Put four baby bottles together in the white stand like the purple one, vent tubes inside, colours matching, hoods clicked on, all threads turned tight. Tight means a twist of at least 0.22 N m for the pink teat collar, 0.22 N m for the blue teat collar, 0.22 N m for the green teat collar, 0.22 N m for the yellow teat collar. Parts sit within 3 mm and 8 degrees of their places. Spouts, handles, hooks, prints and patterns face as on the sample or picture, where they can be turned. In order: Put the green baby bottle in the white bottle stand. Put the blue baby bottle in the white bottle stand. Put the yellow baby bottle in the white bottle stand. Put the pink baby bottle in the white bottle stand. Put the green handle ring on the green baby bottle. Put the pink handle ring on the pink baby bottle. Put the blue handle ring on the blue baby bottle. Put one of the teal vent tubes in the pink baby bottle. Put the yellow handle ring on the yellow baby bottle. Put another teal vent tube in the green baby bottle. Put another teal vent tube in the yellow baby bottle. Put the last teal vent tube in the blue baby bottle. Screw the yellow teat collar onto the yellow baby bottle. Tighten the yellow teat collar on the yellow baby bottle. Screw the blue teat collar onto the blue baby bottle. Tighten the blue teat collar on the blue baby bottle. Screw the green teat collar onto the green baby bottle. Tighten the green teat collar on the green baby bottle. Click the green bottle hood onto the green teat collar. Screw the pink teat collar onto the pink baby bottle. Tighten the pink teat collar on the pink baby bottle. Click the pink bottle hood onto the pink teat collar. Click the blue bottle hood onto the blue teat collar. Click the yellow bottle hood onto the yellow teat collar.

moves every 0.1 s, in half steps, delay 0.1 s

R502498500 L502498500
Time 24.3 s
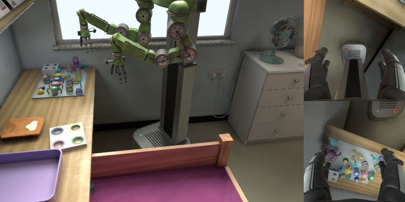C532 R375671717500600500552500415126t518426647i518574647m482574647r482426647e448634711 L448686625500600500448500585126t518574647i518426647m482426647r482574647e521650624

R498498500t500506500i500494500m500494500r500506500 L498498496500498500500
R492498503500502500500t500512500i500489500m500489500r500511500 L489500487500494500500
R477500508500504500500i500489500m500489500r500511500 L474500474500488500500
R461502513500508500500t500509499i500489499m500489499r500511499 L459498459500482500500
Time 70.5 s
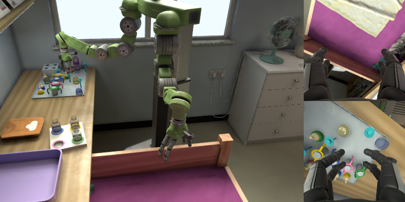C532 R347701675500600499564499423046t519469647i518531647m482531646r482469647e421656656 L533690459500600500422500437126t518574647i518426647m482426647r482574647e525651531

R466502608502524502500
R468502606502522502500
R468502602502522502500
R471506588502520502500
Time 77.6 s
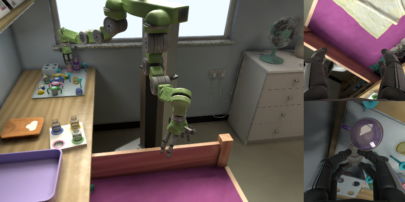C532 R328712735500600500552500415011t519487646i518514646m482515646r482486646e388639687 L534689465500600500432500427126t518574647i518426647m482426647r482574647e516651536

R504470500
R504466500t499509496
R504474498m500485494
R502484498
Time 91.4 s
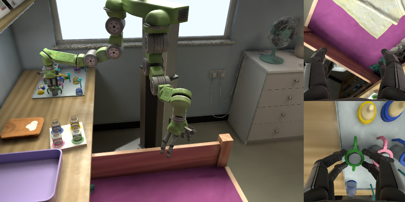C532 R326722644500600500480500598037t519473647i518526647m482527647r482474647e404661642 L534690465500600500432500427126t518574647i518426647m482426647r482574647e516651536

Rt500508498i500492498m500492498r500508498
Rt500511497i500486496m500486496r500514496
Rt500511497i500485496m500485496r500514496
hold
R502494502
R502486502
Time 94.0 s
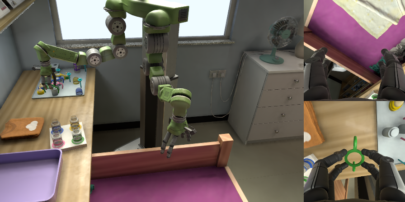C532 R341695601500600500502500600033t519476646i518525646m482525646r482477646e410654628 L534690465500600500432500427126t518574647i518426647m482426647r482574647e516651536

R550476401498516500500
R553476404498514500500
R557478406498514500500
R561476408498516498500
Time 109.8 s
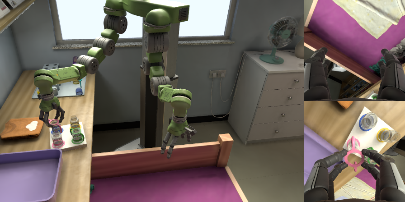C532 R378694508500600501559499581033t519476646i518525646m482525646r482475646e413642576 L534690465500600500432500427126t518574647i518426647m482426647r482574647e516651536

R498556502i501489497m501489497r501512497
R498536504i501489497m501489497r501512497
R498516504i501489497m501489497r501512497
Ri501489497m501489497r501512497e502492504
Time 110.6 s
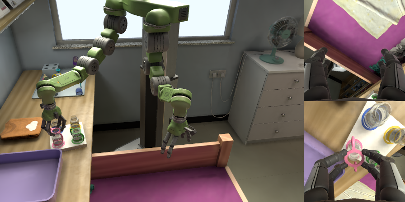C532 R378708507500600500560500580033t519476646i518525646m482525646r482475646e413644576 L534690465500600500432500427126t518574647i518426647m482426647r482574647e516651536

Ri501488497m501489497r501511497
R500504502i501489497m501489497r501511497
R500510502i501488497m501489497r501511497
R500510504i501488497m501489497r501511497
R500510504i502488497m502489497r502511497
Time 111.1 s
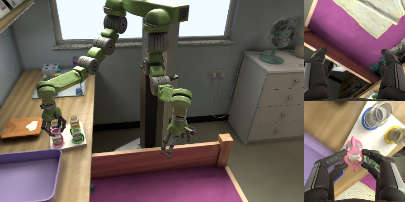C532 R378709507500600500559500580033t519476646i518525646m482525646r482475646e413644576 L534690465500600500432500427126t518574647i518426647m482426647r482574647e516651536

R500508504i502488497m502489497r502511497
R500506504i502488497m502489497r502511497
Ri502488497m502489497r502511497
Ri502488497m502489497r502511497
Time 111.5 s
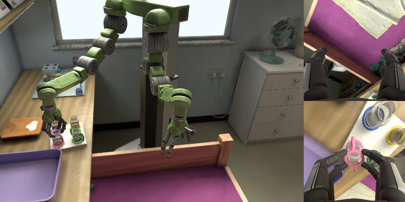C532 R378711507500600500560500580033t519476646i518525646m482525646r482475646e413644576 L534690465500600500432500427126t518574647i518426647m482426647r482574647e516651536

R502498502i502488497m502489497r502511497
Ri502488497m502489497r502511497
Ri502488497m502489497r502511497
R500506504i502488497m502489497r502511497
R500516504i502488497m502489497r502511497
R502516504i502488497m502489497r502511497
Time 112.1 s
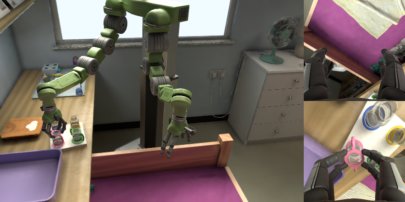C532 R378711506500600500560500580033t519476646i518525646m482525646r482475646e413644576 L534690465500600500432500427126t518574647i518426647m482426647r482574647e516651536

R500510502i502488497m502489497r502511497
R502506504i502488497m502489497r502511497
Ri502488497m502489497r502511497
Ri502488497m502489497r502511497
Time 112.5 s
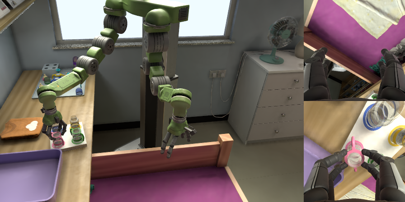C532 R378715507500600500560500580033t519476646i518525646m482525646r482475646e413643575 L534690465500600500432500427126t518574647i518426647m482426647r482574647e516651536

Ri502488497m502489497r502511497
Ri502488497m502489497r502511497
Ri502488497m502489497r502511497
Ri502488497m502489497r502511497
R500498506t499508497i502488497m502489497r502511497
Ri502488497m502489497r502511497
Ri502488497m502489497r502511497
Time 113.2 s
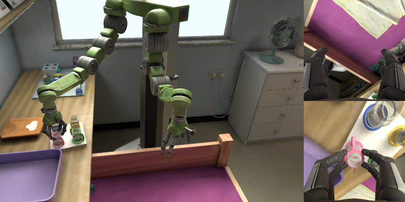C532 R378715507500600500560500580033t519476646i518525646m482525646r482475646e413644575 L534690465500600500432500427126t518574647i518426647m482426647r482574647e516651536

R502498504i502488497m502489497r502511497
Ri502488497m502489497r502511497
Rt500504499i501494499m501494499r501506499
R502500504t500500501i500499500m500499500r500501500
Rt500499500i500501500m500501500r500499500
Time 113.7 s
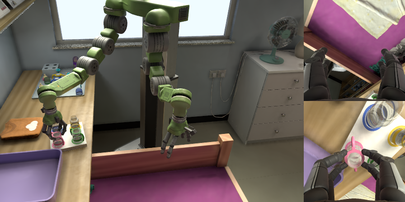C532 R378715507500600500560500580033t518476646i518525646m482525646r482475646e413644576 L534690465500600500432500427126t518574647i518426647m482426647r482574647e516651536

Rt500499500i500502500m500502500r500499500
R500494504t500498500i500502500m500502500r500498500
R500484504t500497500i500503500m500503500r500498500
R500468504t500490500i500509500m500509500r500491500
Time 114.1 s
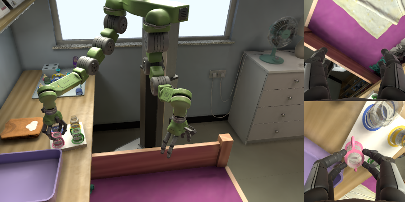C532 R378715507500600500560500580037t518474646i518527646m482527646r482473646e413644576 L534690465500600500432500427126t518574647i518426647m482426647r482574647e516651536

R500452504t500485500i500514500m500514500r500486500
R497438518500504500500m500513500r500487500
R491428535500508500500
R483442563500514500500t500497500
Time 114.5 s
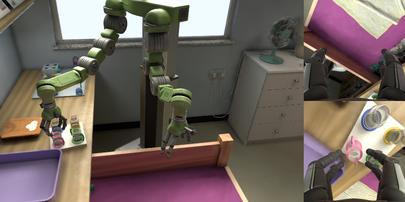C532 R377706508500600500560501580062t518461646i518539647m482538646r482462647e413645577 L534690465500600500432500427126t518574647i518426647m482426647r482574647e516651536

R473468590502520500500
R466490610502526498500
R463498614502526498500
R463502614502526498500
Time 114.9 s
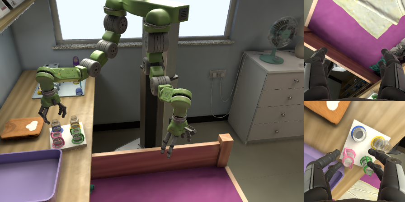C532 R372698525499600499571501571068t518458646i518542646m482542646r482458646e413654589 L534690465500600500432500427126t518574647i518426647m482426647r482574647e516651536

R463504614502526500500
R465508614502526500500
R465510614502526498500
R463512614502526498500
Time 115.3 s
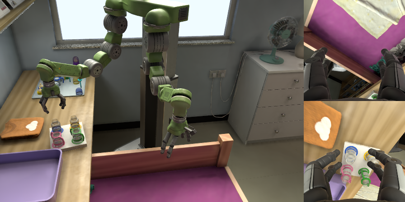C532 R365698545499600499581501558068t518458646i518542646m482542646r482458646e413661603 L534690465500600500432500427126t518574647i518426647m482426647r482574647e516651536

R463514614502526500500
R463514614502526500500
R465512612502526500500
R463512612502526500500
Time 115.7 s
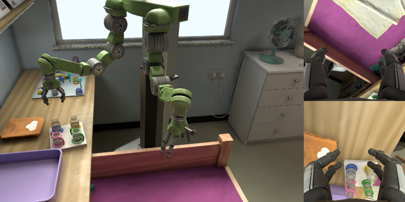C532 R356701571500600499592501539068t518458646i518542646m482542646r482458646e414665616 L534690465500600500432500427126t518574647i518426647m482426647r482574647e516651536

R463512612502526500500
R466512610502526500500
R466512610502526500500
R466512610502526500500
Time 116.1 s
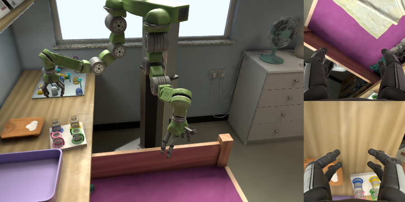C532 R348703594500600499598501521068t518458646i518542646m482542646r482458646e414667626 L534690465500600500432500427126t518574647i518426647m482426647r482574647e516651536

R466512610500526500500
R466510610500526500500
R466510610502526500500
R466510610502524500500
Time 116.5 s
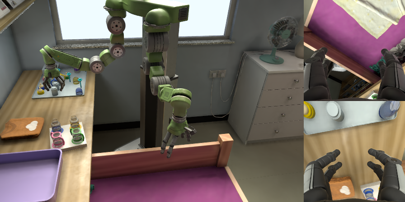C532 R341706618500600499600500502068t518458646i518542646m482542646r482458646e412668633 L534690465500600500432500427126t518574647i518426647m482426647r482574647e516651536

R466512610502524500500
R466512610502526500500
R466510608502526502500
R468510610500526502500
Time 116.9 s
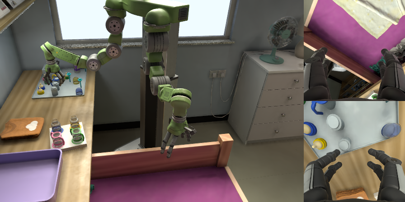C532 R334709638501600500599499485068t518458646i518542646m482542646r482458646e406668641 L534690465500600500432500427126t518574647i518426647m482426647r482574647e516651536

R468510610500526502500
R468510606502524500500
R468510600502524500500
R474514584502520502500
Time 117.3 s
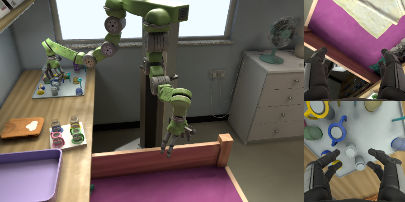C532 R326711661500600499594499467068t518458646i518542646m482542646r482458646e399665650 L534690465500600500432500427126t518574647i518426647m482426647r482574647e516651536

R479520567502516502500
R487520545502510502500
R492516525502506502500
R499510510
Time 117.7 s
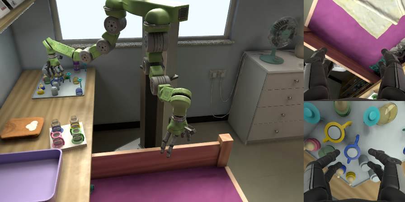C532 R320715679500600500589499454068t518458646i518542646m482542646r482458646e393662657 L534689465500600500432500427126t518574647i518426647m482426647r482574647e516651536

R500502504
hold
hold
hold
hold
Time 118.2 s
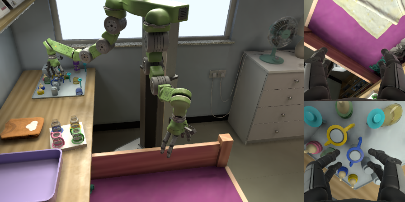C532 R319717680500600500588500453068t518458646i518542646m482542646r482458646e393662657 L534690465500600500432500427126t518574647i518426647m482426647r482574647e516651536

hold
R504498496
Re500486498
hold
Re498484502
R502500500
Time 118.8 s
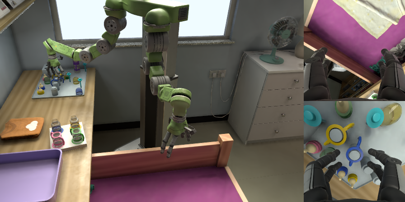C532 R320717680500600500588500453068t518458646i518542646m482542646r482458646e393662657 L534690465500600500432500427126t518574647i518426647m482426647r482574647e516651536

R502502500t500503500i500497500m500497500r500503500
R502514500t500509500i500492500m500491500r500508500
R502528500t500512500i500488500m500488500r500512500
R502524500t500512500i500488500m500488500r500512500
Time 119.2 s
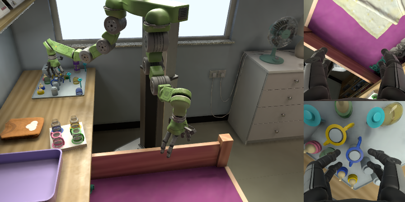C532 R320718680500600500588500453063t518461646i518539646m482540646r482460646e393662657 L534690465500600500432500427126t518574647i518426647m482426647r482574647e516651536

R500512500t500512500i500488500m500488500r500512500
Rt500501500i500498500m500498500r500502500
Rt500505499i500493499m500493499r500507499
Rt500500501i500499500m500497500r500503500
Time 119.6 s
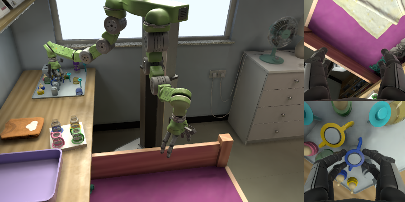C532 R320722680500600500588500453037t518474646i518527647m482527646r482473646e393663657 L534690465500600500432500427126t518574647i518426647m482426647r482574647e516651536

Rt500499500i500500501m500496500r500505500
Rt500501500i500498500m500499500r500502500
Rt500505498i500492498m500493498r500507498
Rt500507498i500489497m500491497r500510497
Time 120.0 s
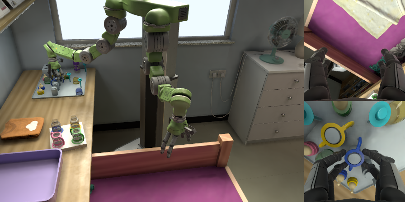C532 R320722680500600500588500453038t518473647i518527647m482526646r482474647e393663657 L534690465500600500432500427126t518574647i518426647m482426647r482574647e516651536

Rr500509498
R502492500i500492498m500492498
R502486500i500492498r500509498
R502476500
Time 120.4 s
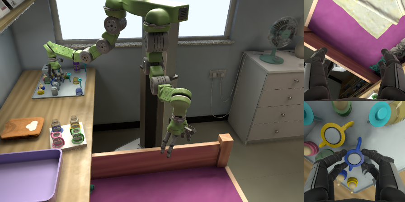C532 R320722680500600500588500453034t518475646i518525646m482525646r482475646e393663657 L534690465500600500432500427126t518574647i518426647m482426647r482574647e516651536

R502470500i500491498
R502470500
R502476500m500492498r500510497
R502484500
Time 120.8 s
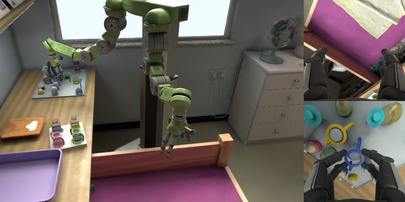C532 R320716680499600500588501453034t518475646i518525646m482525646r482475646e393662657 L534690465500600500432500427126t518574647i518426647m482426647r482574647e516651536

Rt500506499i500490497m500491498r500511497
hold
hold
R502488500t500506498i500489497m500490498r500511497
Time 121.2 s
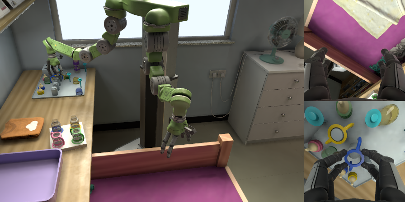C532 R320715680500600500588500453033t519475646i518525646m482524646r482475646e393661657 L534690465500600500432500427126t518574647i518426647m482426647r482574647e516651536

R502474498t500507498r500512497
R505452486500496500500
R510438471500490500500m500489497r500512496
R519440439500478500500i500488497r500513496
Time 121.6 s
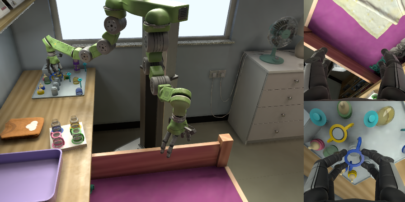C532 R320711679500600500588500453033t519476646i518525646m482524646r482475646e393660656 L534690465500600500432500427126t518574647i518426647m482426647r482574647e516651536

R527454412500468498500
R530464394498464498500
R530472390498462498500
R530480390498462500500
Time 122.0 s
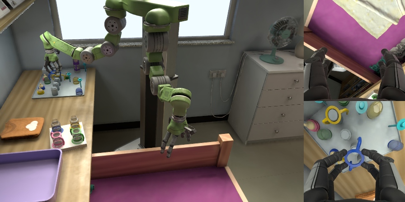C532 R325699662499600500596501472033t519476646i518525646m482524646r482475646e397660649 L534690465500600500432500427126t518574647i518426647m482426647r482574647e516651536

R530484390500462500500
R532484390500462498500
R532484390498460498500
R532486392498460498500
